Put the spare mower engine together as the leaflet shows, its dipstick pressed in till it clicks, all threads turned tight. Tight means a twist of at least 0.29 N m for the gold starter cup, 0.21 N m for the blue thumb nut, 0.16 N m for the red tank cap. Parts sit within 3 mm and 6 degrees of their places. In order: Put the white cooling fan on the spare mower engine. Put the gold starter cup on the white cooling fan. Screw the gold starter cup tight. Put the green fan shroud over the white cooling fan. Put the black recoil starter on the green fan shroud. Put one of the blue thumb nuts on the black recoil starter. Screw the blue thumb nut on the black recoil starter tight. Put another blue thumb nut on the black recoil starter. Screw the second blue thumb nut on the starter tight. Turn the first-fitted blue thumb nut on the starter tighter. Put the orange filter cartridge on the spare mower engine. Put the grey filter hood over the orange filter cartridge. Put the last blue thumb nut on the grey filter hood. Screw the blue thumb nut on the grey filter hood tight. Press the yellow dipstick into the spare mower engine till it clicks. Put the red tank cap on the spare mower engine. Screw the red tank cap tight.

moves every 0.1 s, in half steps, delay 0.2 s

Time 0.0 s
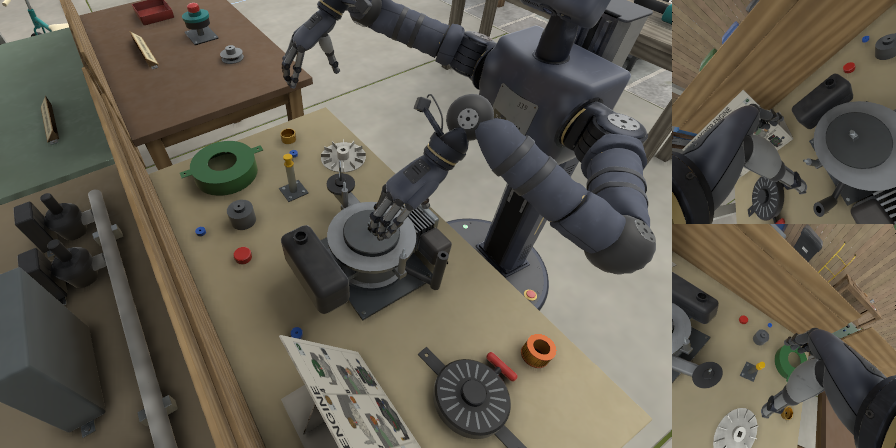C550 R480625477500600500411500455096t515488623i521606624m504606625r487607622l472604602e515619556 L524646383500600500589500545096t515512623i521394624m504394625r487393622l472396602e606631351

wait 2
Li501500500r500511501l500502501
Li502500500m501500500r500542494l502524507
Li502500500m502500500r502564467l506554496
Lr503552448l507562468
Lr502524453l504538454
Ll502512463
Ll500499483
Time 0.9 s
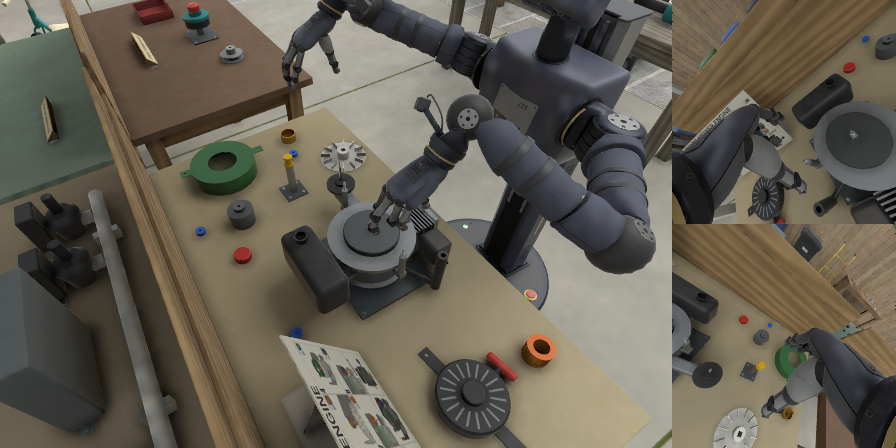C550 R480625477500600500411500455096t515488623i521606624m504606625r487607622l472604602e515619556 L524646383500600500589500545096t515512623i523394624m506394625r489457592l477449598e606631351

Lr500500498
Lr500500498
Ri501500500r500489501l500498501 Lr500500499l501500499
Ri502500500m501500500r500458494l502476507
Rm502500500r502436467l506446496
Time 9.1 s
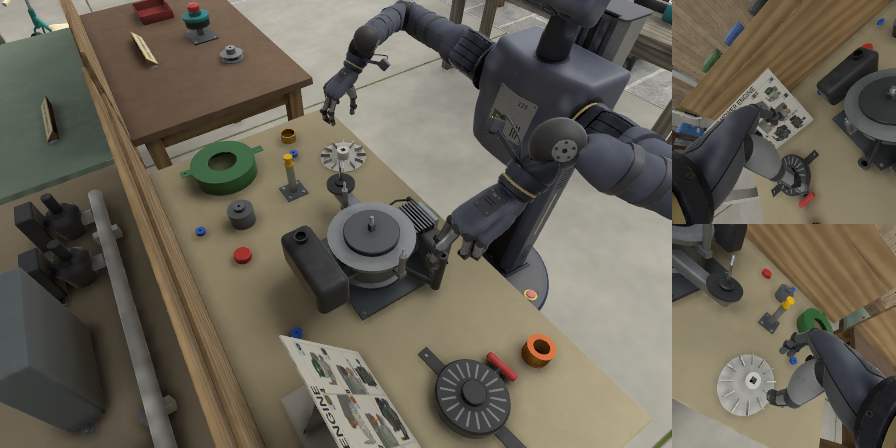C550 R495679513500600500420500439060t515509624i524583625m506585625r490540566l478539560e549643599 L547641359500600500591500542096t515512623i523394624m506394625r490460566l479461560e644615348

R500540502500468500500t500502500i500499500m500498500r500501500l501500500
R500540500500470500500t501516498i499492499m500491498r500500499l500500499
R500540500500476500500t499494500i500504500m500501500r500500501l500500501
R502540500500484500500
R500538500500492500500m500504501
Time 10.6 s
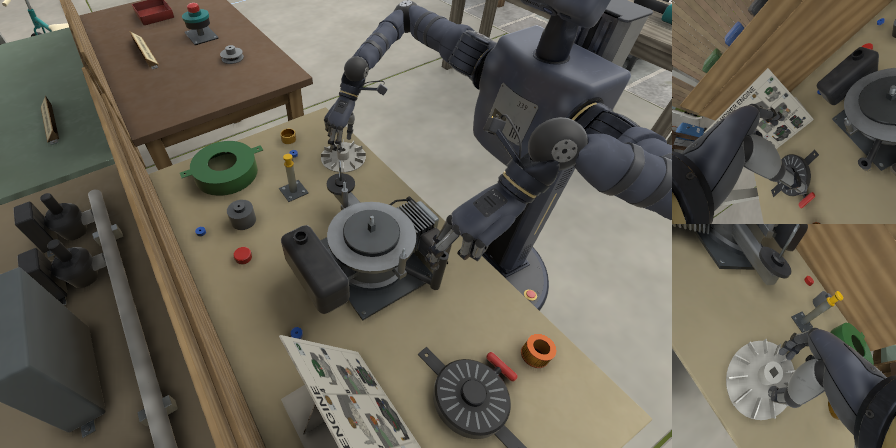C550 R496704513500600500444500417053t515513624i524581625m506581625r490540566l479539560e551645600 L547641359500600500591500542096t515512623i523394624m506394625r490460566l479461560e644615348

R500530500500502500500
R500520500
R502510502
hold
R500500500
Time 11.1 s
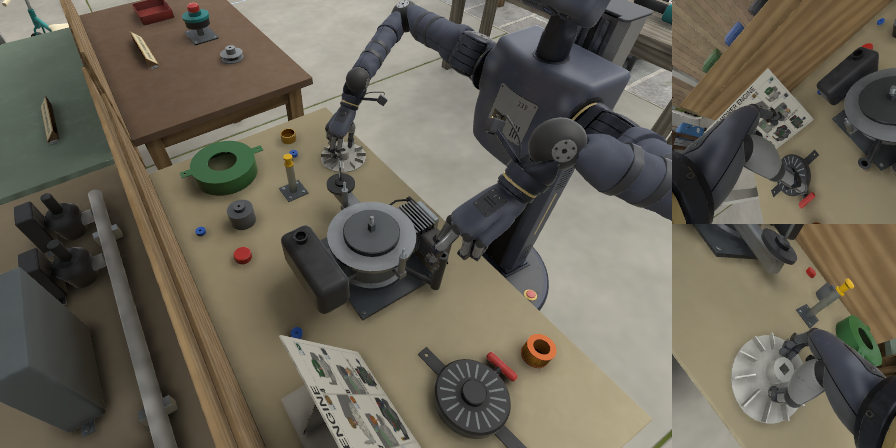C550 R496712513500600500442500419053t515513624i524581625m506581625r490540566l479539560e550644599 L547641359500600500591500542096t515512623i523394624m506394625r490460566l479461560e644615348

Rt500505500i500496500m500496500
Rt500513500i500488500m500488500
Ri500488500
Rt500511500i500489500m500489500
Rt501503499i500500499m500499499r500500499l500500499
Rt502515496i499496498m500495497r500500497l500500497
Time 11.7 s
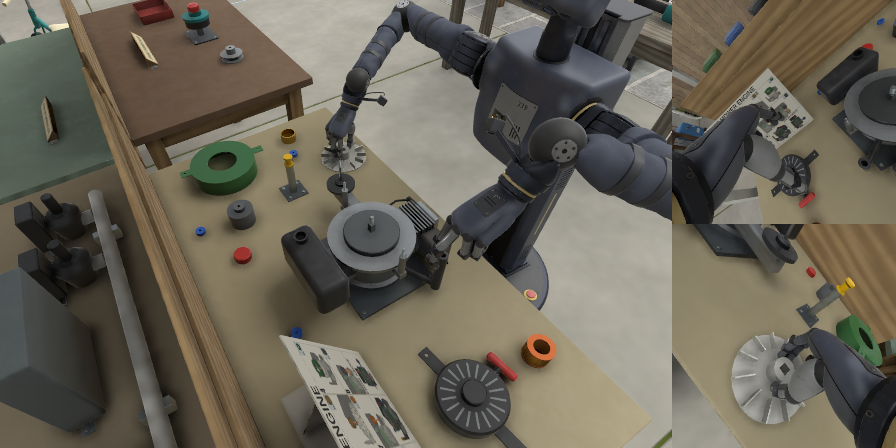C550 R496712513500600500442500419036t515522624i524572626m506572625r490540566l479539560e550644599 L547641359500600500591500542096t515512623i523394624m506394625r490460566l479461560e644615348

Rt503526492i498491497m499491495l501500497
Rm499489496r500500497
R500496500t502526492i499485497m500485495r500500497l501501498
R500478500t501522494i499487497m500486496l501500498
R500458500t500517496i499490498m500489497r500500497l500500498
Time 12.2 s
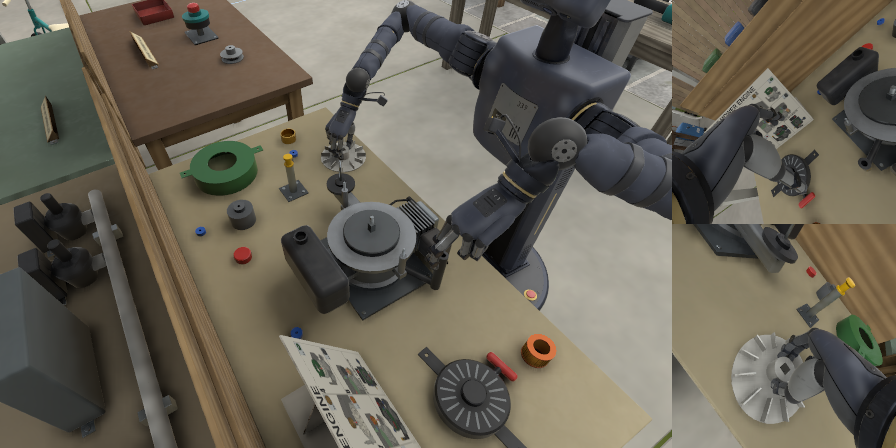C550 R496712513500600500442500419032t516524624i523571625m506572625r490540564l479539557e550644599 L547641359500600500591500542096t515512623i523394624m506394625r490460566l479461560e644615348

R502450500r500500497l500500498
R502452500t501520495l500500498
R500464500t502523493i499489497m500488496r500501497l500501498
R500480500t502526492i499488497m500487496l500501498
Rt502527492m500486496r500501498l500501498
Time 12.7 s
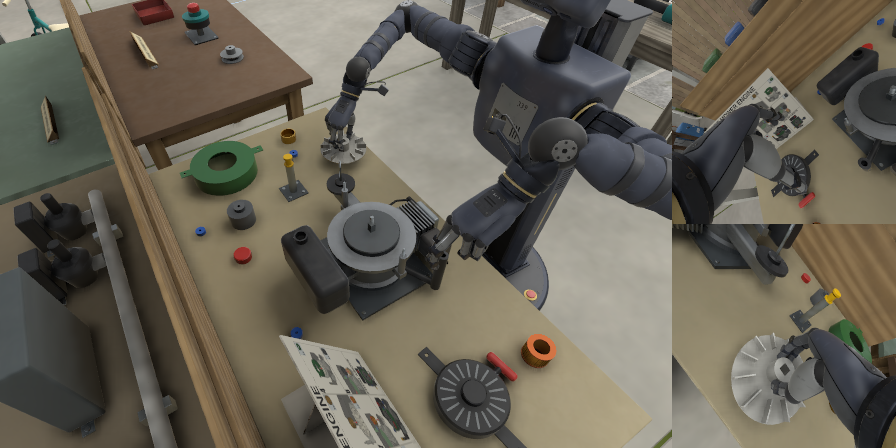C550 R496702513500600500442500419033t515523624i524570625m506572625r490540559l479540554e552645600 L547641359500600500591500542096t515512623i523394624m506394625r490460566l479461560e644615348

Ri498488497r500501498
Rl500501499
hold
R501496496r499502499
R507482481
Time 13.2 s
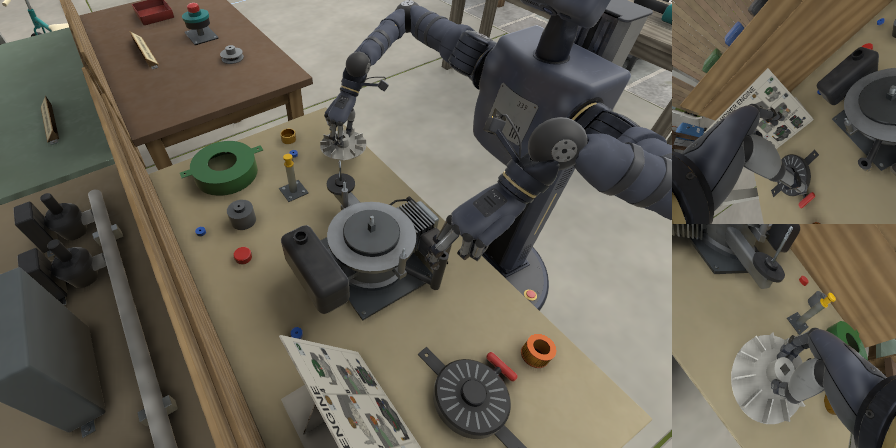C550 R496699513500600500442500419032t515524624i524570625m506572625r490542556l478541551e552645601 L547641359500600500591500542096t515512623i523394624m506394625r490460566l479461560e644615348

R518466464
R526450447
R531438434
R533436430500498500500
R533436430
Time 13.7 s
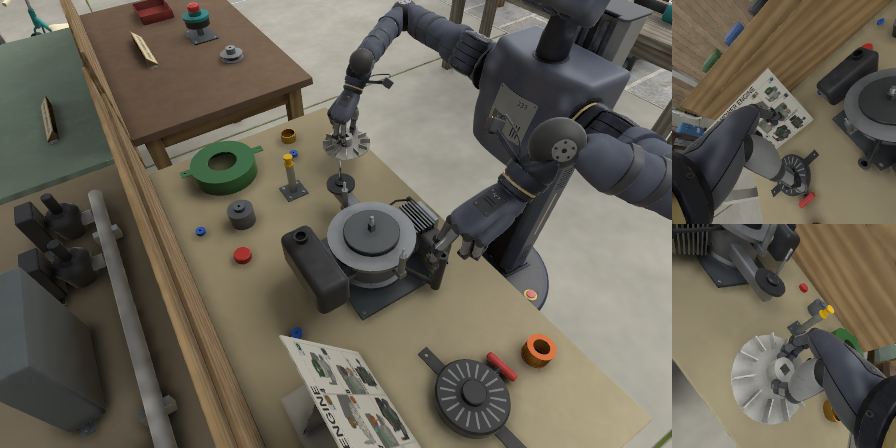C550 R500693506500600500442500419032t515524624i524570625m506572625r490543556l478542551e548642598 L547641359500600500591500542096t515512623i523394624m506394625r490460566l479461560e644615348

R533436430
R533436430
R533436430
R533436430
R533436430500498500500
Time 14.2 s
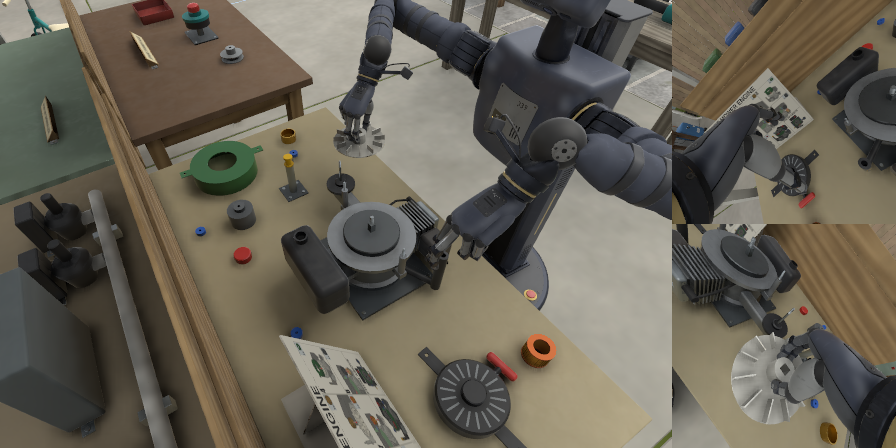C550 R509675487500600500442500418032t515524624i524570625m506572625r490543556l478542551e533630587 L547641359500600500591500542096t515512623i523394624m506394625r490460566l479461560e644615348

R531438430
R524448427
R518458424
R511470419
R501480415e479460414
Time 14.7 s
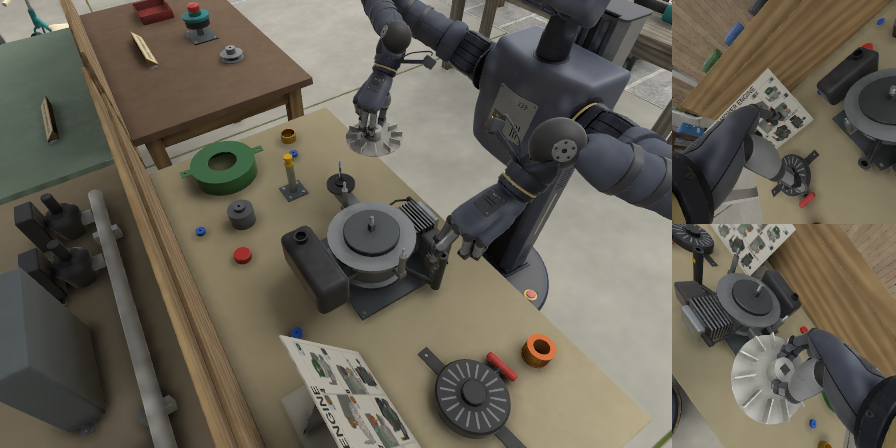C550 R518658467499600500443500418032t515524624i524570625m506572625r490543556l478542551e522614567 L547641359500600500591500542096t515512623i523394624m506394625r490460566l479461560e644615348

R494492410500498500500e482468410
R488502407e482480408
R485508404e484490406
R483510404498500500500e488496407
R481512404e492502408
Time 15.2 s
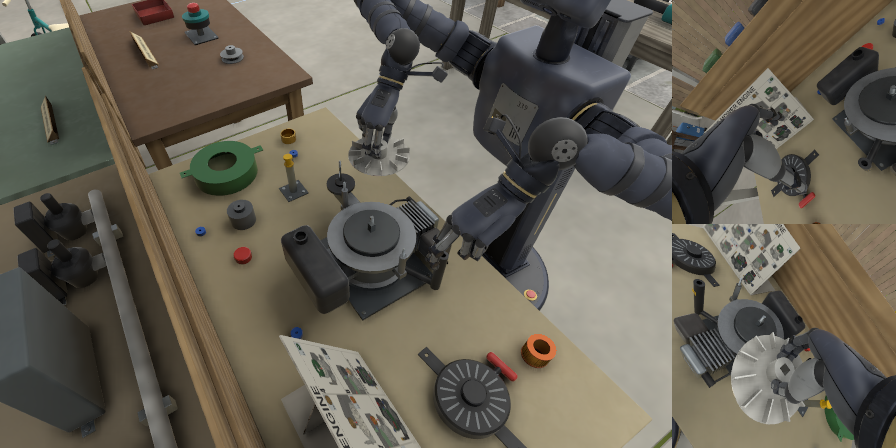C550 R518654442500600501444501417032t515524624i524570625m506572625r490543556l478542551e517604542 L547641359500600500591500542096t515512623i523394624m506394625r490460566l479461560e644616348

R481512404e496506408
R482512406e500510409
R483514412500498502500e505512418
R488522437
R491530466
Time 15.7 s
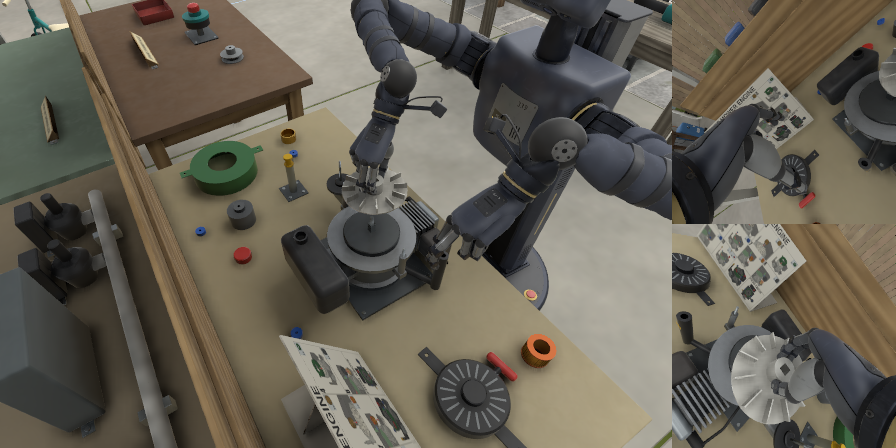C550 R514657415500600501444501417032t515524624i524570625m506572625r490543556l478542551e515605515 L547640358500600500591500542096t515512623i523394624m506394625r490460566l479461560e644615348

R496524489
R498514500498500500500
hold
hold
hold
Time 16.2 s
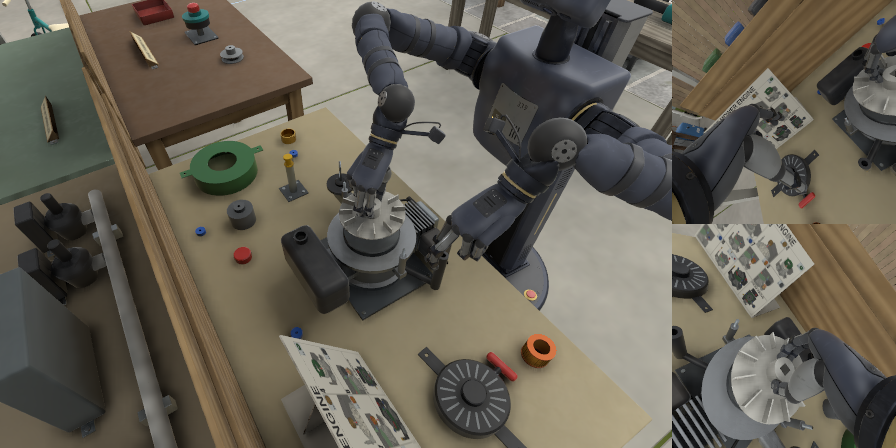C550 R512663406500600501444501417032t515524624i524570625m506572625r490543556l478542551e516608506 L547641359500600500591500542096t515512623i523394624m506394625r490460566l479461560e644615348

R502512502500502502500
R502524502499502504500
R502534500
R500540500
R500542500
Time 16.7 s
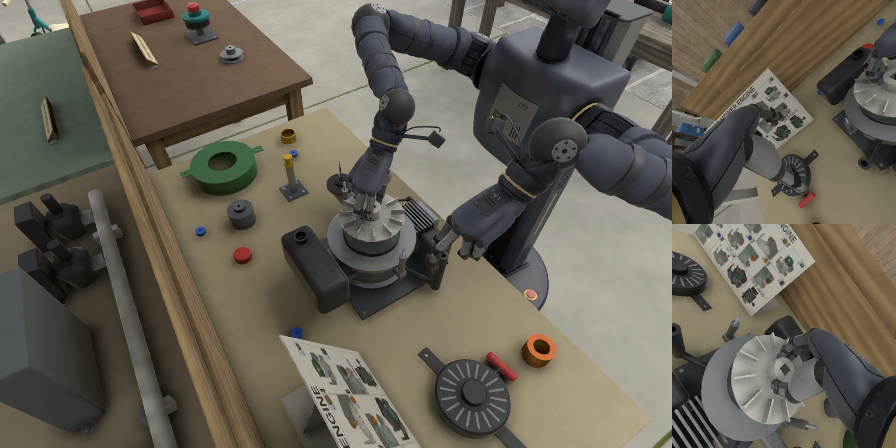C550 R512666406499600500444499417032t515524624i524570625m506572625r490543556l478542551e515609506 L547641359500600500591500542096t515512623i523394624m506394625r490460566l479461560e644615348

R500540502e497512495
R500536502
R500536502
R498542502
R496540501
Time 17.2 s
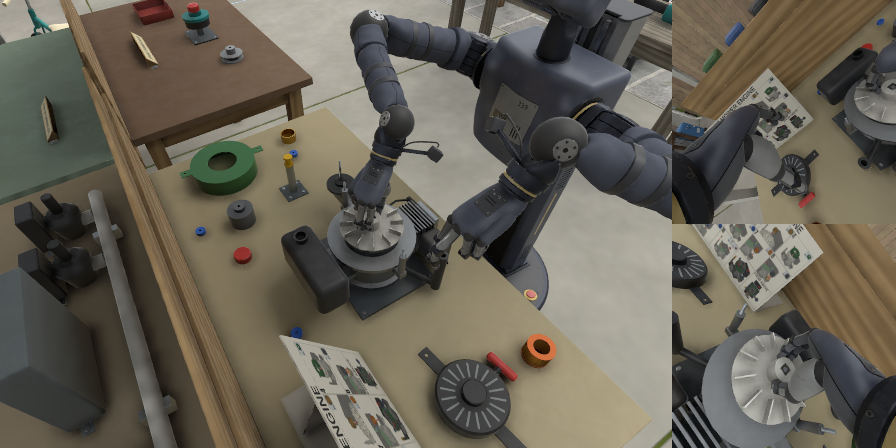C550 R513675406498600499444498417032t515524624i524570625m506571625r490543556l478542551e514613505 L548640359500600500591500542096t515512623i523394624m506394625r490460566l479461560e644615348

R495530503
hold
hold
hold
R495510503t501514497i499494499m500493498
